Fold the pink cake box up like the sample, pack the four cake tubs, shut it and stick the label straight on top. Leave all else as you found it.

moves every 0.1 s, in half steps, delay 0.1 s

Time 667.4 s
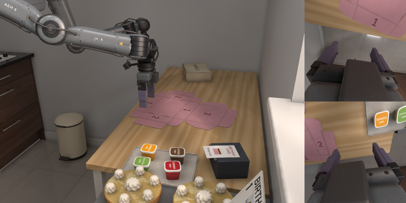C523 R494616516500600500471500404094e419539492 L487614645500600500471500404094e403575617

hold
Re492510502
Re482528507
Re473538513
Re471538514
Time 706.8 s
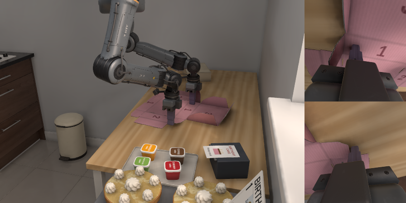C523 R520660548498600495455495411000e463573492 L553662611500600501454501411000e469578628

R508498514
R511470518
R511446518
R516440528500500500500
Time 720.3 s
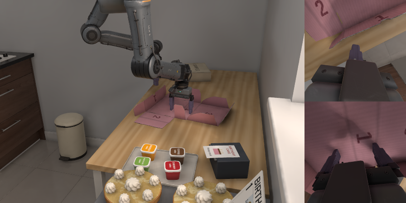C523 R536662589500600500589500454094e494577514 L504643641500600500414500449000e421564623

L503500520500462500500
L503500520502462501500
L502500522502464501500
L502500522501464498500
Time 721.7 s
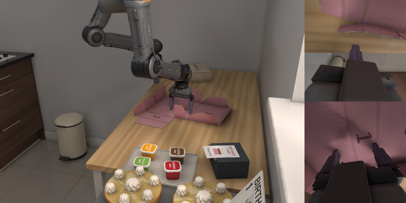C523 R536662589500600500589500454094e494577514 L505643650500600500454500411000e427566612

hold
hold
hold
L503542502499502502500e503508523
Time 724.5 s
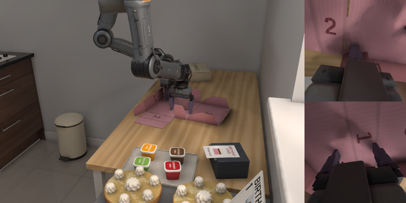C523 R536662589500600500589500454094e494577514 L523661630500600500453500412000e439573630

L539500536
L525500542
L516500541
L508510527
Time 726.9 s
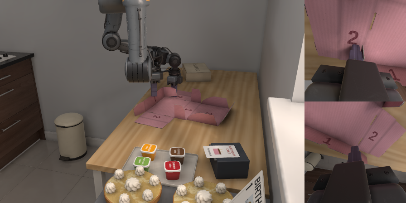C523 R500640592500600500515500401000e488578504 L530662640500600499453499412000e446575629

R454500504499534502500
R454500504499536502500
R454500504500536500500
R456500505501534498500
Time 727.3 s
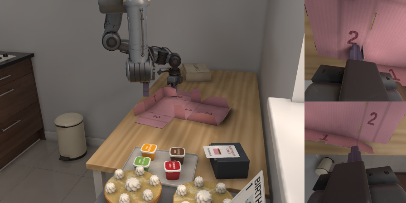C523 R490641592500600500488500401000e488578505 L530662640500600499453499412000e446575629

R456500505500534500500
R454500504500534500500
R456502505500532500500
R468510505500526500500
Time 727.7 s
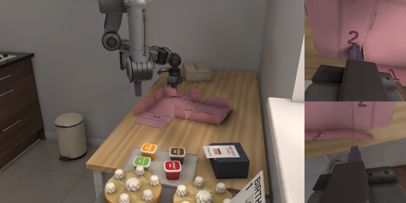C523 R480641593501600500463500407000e488578508 L530662640500600499453499412000e446575629

R478518502502516501500
R489516499
R498506499500502500500
hold
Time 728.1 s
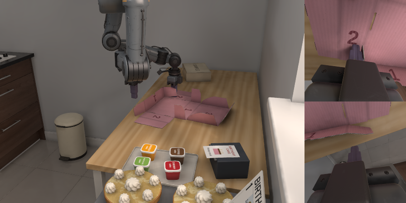C523 R476644594500600500453500412000e485578509 L530662640500600499453499412000e447575629

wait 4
R502500501
hold
hold
hold
R497540501e471500498
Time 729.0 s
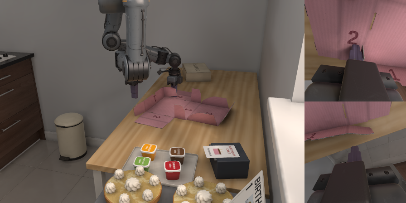C523 R476643594500600500453500412000e485578509 L530662640500600499453499412000e446575629

R495578497e444496501
R493580489499500502500e447494500
R500560484
R508534465
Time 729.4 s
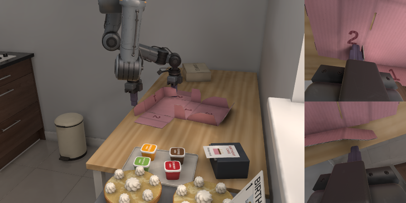C523 R475656593500600500453499412000e476577509 L530662640500600499453499412000e447575629

R512514450
R524504445
R532500452
R541496461
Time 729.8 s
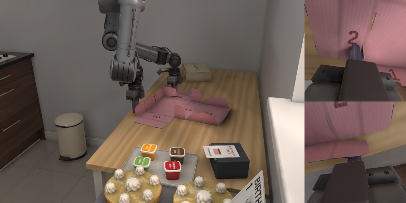C523 R478661584500600500453500412000e474576501 L530662640500600499453499412000e446575629

R546496471
R555494485
R559492497
R558492515
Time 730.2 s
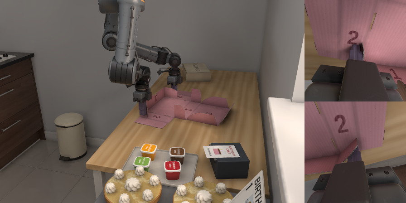C523 R488660577500600500453500412000e475576495 L530662640500600499453499412000e446575629

R557494530
R546498537
R533500539
R518504542
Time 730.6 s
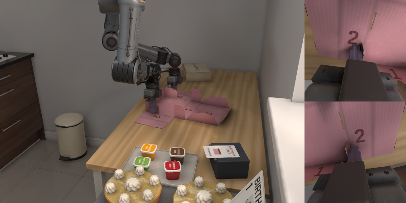C523 R500658582500600500453500412000e477577501 L530662640500600499453499412000e446575629

R508506546
R494508547
R486508545
R490504526
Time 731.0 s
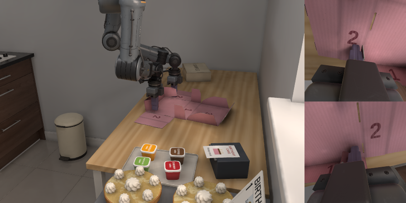C523 R501660593499600500453499412000e479577513 L530662640500600499453499412000e446575629

R497502505
R508502477
R514500455
R505500446
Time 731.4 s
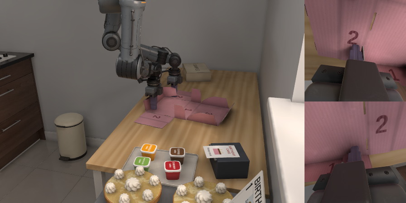C523 R501660594500600500453500412000e479577513 L530662640500600499453499412000e447575629

R495500449
R480502454
R475494463 L499504502
R483460481 L500468504
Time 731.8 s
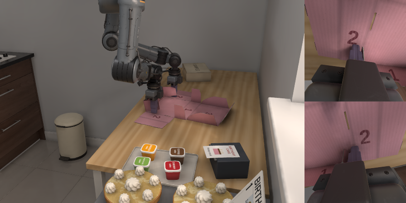C523 R500660583500600500453500412000e476577502 L530662640500600499453499412000e446575629

R500428500498500499540 L504424509
R512422516500500500540 L515410518
R519432527500500500540 L524422530503502499500
R529458546500500500540 L539452552
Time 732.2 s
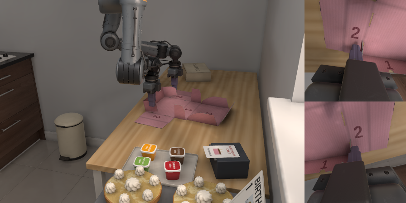C523 R499648581500600500453500412000e482577497 L531649642500600500453500412000e445575626

R540484564500500500540 L555482570503500499500
R540510564499500502539 L559510575
R531530550 L552532571503500499500
R520552530 L543556559
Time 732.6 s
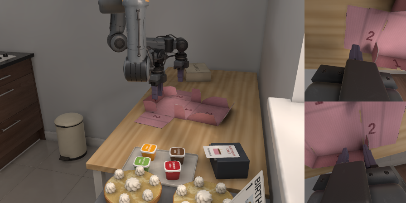C523 R507643593500600500453500412049e486578508 L542644655500600501453501412000e457577627

R510568515501500498500e482498531 L535572547503500499500
R503568506e485498522 L523570529
R502554501 L511556513501500498500
R500534500 L502536504
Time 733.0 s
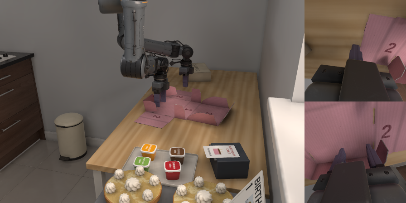C523 R510656598500600499453499412060e483577517 L550657666500600503453502412000e468578636

R498518499500500500500 L500518500
R498508499 L498508499
hold
hold
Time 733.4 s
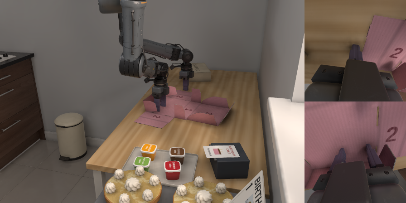C523 R509662598500600500453499412060e481577519 L550662666501600503453503412000e469577637

hold
R500508500 L497504494500502500500
R500514500 L493504489500504500500
L491504483
L489504482
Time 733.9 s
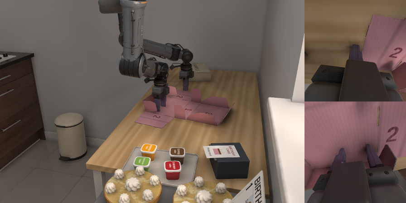C523 R510662598500600500453500412059e481577519 L550662666501600503452503413000e468577637

L489504482500500500500
L491506483
L492506486
hold
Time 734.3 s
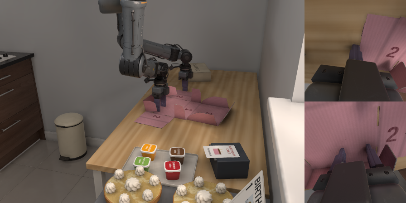C523 R510662598500600500453500412059e481577519 L549662664502600504451504413000e466578637

hold
L494500490
L493496489
L491484488
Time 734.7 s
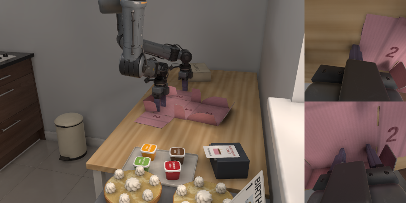C523 R510662598500600500453500412059e481577519 L549662663502600504452504413000e466578637

L490476485
L489472480
L487468479
L484470475
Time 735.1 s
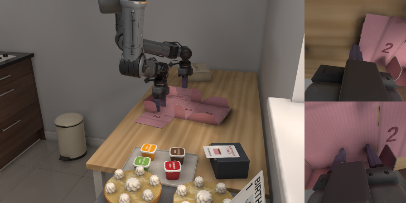C523 R510662598500600500453500412059e481577519 L548656662502600504452505413000e463578635

L487478479
L497498498499502502500
L508516518502502501500
L512512527503500499500
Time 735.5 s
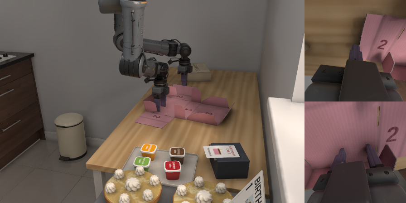C523 R510662598500600500453500412059e481577519 L547653661502600504451505413000e461578634

L510498519500500500540
L489492480488500505540
L468496443477500512540
L473500455482500511540
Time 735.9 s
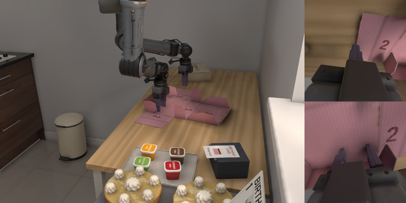C523 R510662598500600500453500412059e481577519 L546653658498600496451496413000e465578629

L492500486495500504540
L499500502500500500540
L499500502500500500540
L499500502500500500530
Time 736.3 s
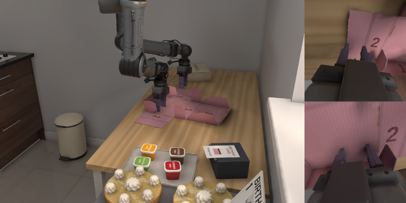C523 R510662598500600500453500412059e481577519 L545653656497600494451493413042e465578627

hold
hold
R501514498 L500532500
L501560498500498500500
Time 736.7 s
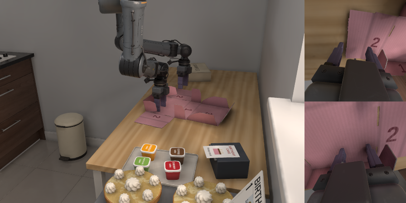C523 R510662598500600500453500412059e481577519 L545654656497600494451493413065e465578627

L495544493
L493508484
L491476483
L491458483
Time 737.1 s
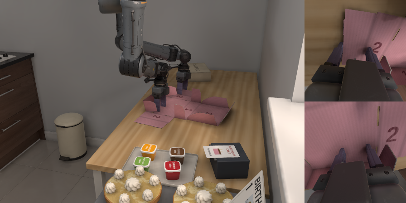C523 R510662598500600500453500412059e481577519 L544660654497600494452493412065e465578629

L489458480499500502500
L488466477
L489476480505500498500
L489486480509500496460
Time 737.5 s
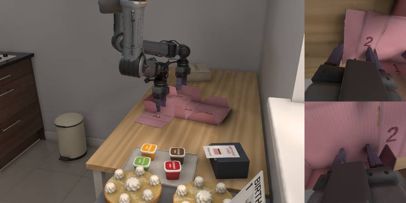C523 R510662598500600500453500412059e481577519 L542652650497600495453494412065e461578625

L492494486506502497460
L495496493504502498460
L498484496
L496472495500500500460
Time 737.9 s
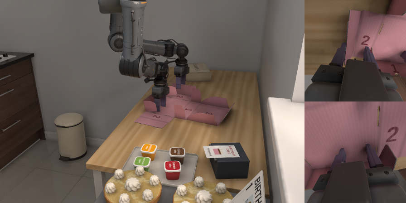C523 R510662598500600500453500412059e481577519 L540650648500600500452500412044e455577628

L494464490500500500463
L492460486
L489462480
L484468472
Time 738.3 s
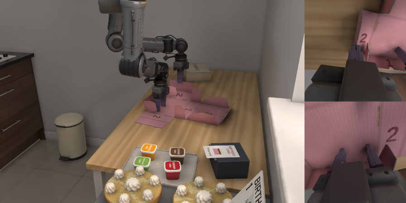C523 R510662598500600500453500412059e481577519 L539641645500600501452501412001e452577626

L480474466
L478480462
L478488462
L480498463
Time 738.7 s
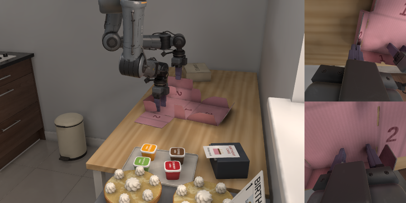C523 R510662598500600500453500412059e481577519 L536634639501600502453502412001e447575627

L481504469
L484508475496502502521
L489512482
hold
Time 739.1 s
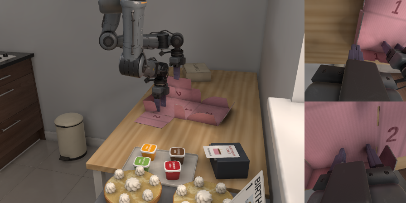C523 R510662598500600500453500412059e481577519 L533633634501600502453502412001e443574628

hold
L502500501497500501500
hold
L501494503500500500508
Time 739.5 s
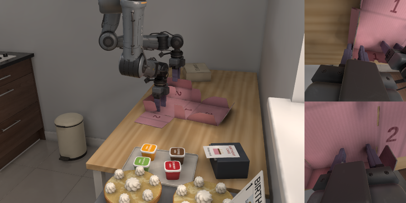C523 R510662598500600500453500412059e481577519 L533634633499600500452500412022e443574626

L505474507e501500498
R499508497 L505456512500500500530e504500493
R498472495 L497468501e497498494
R497430489500500500460 L487490486e486496501
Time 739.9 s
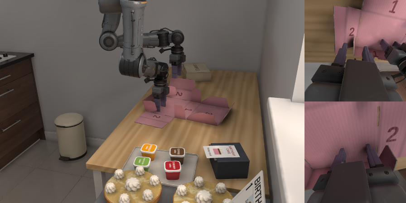C523 R509661598500600500453500412060e481577519 L533628635500600500452500412051e444575625

R493412480500500500460 L482500478e480494507
R485422469499500502460 L482500478e479494509
R474450449 L482502478e479492509
R463478426497502501460 L482502478e482492508
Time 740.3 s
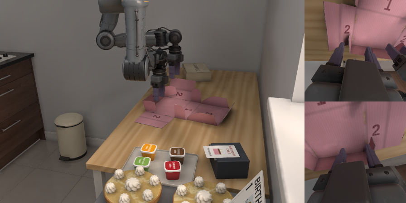C523 R507644593500600500453500412048e485578509 L529628630500600500452500412060e440574626

R456494411497502501460 L481502478e482494508
R456500406497500501500 L481502480e481494510
R456500406 L483502481e484494512
R459502410 L483504481e484494512
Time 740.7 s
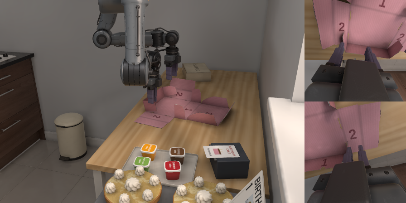C523 R498642573499600498453498412013e485576490 L525628626500600500452500412060e436572628

R461512418497502501500 L486520480e488496514
R468524431 L487540486e492496518
R476536449499500502500 L492566491
R481546461 L494586494
